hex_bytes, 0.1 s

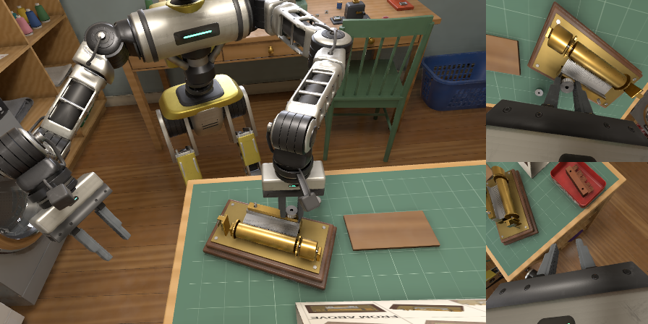R -274 452 280, 44 87 -24, -48 0 -88, 35. L 51 518 377, 0 100 0, -100 0 3, 24. Base. Camera 1413, -7 70 71, 100 10 0

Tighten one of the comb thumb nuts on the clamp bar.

800800800800800800AF98008008008037F7AE0E16800800800
